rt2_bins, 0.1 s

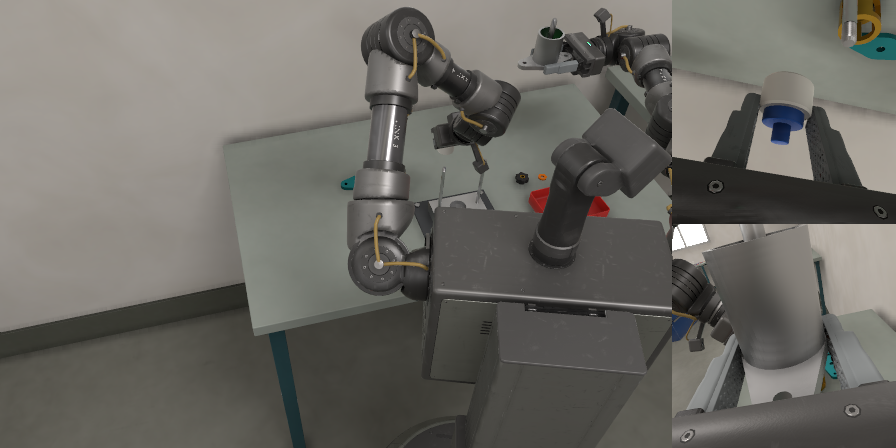R 680 -61 356, -35 94 0, 94 35 0, 58. L 551 140 216, 61 22 -76, -34 94 0, 37. Base. Camera -578 223 1172, 66 11 -74, 12 -99 -4

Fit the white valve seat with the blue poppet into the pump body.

0 128 128 128 128 128 128 142 120 119 128 127 128 129 188 128 128 128
